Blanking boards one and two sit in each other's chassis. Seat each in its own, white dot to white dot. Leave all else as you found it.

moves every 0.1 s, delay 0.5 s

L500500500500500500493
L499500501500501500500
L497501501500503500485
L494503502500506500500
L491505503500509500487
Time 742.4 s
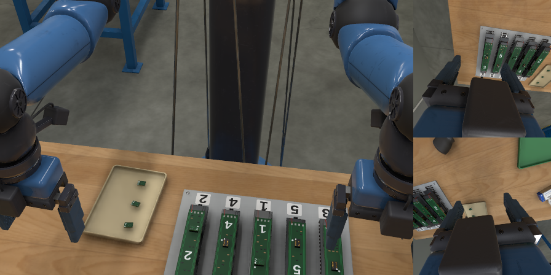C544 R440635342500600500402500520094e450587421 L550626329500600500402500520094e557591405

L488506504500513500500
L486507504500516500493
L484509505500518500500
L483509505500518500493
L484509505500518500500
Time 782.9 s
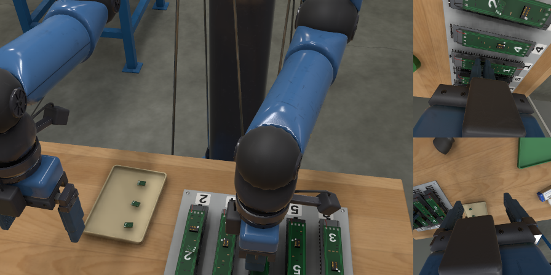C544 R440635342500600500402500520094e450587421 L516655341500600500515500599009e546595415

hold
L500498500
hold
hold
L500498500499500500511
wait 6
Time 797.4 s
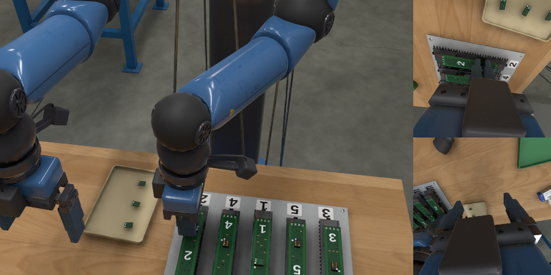C544 R440635342500600500402500520094e450587421 L490655356500600500515500599010e537595421

hold
L500498500
hold
hold
hold
L500498501500500500511
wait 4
L500500500
hold
hold
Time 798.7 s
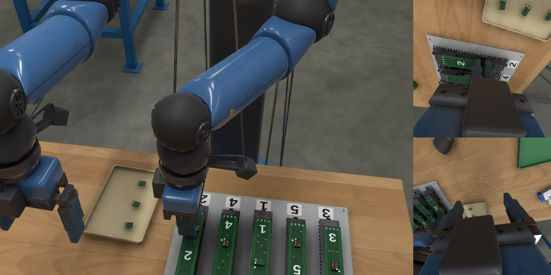C544 R440635342500600500402500520094e450587421 L490655356500600500515500599015e537596421

hold
hold
L500495501
L500489500500500500540
L500480500
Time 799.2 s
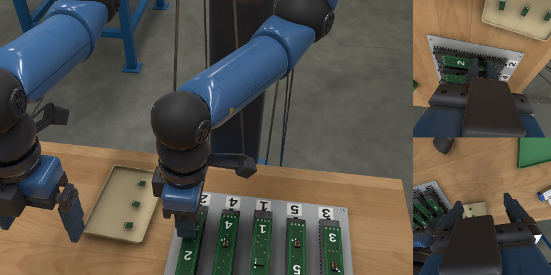C544 R440635342500600500402500520094e450587421 L490655357500600500515500599020e537595421

L500472500
L500468500
L500467500
L500474500
L500484501
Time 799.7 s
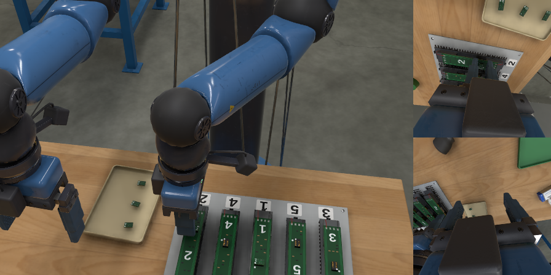C544 R440635342500600500402500520094e450587421 L490652357500600500515500599020e537595421

L500493500
L500498500
hold
hold
hold
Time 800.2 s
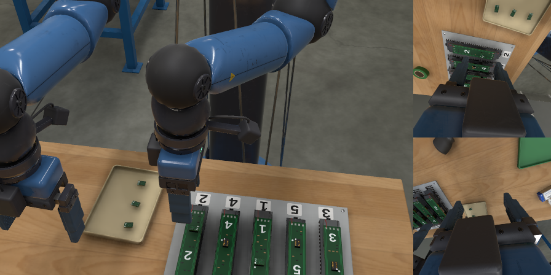C544 R440635342500600500402500520094e450587421 L490636357500600500515500599060e536595419

hold
hold
hold
hold
hold
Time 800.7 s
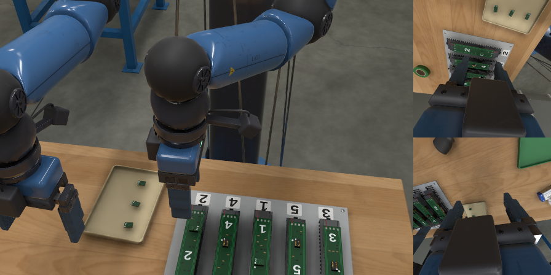C544 R440635342500600500402500520094e450587421 L490635357500600500515500599060e536594419

hold
hold
hold
hold
hold
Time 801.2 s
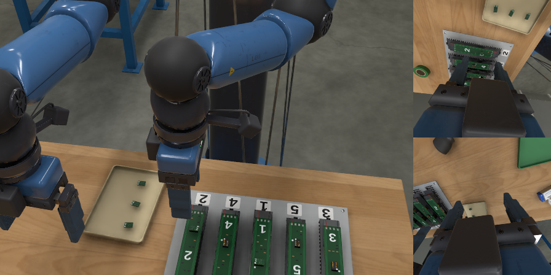C544 R440635342500600500402500520094e450587421 L490635357500600500515500599060e536594419

done
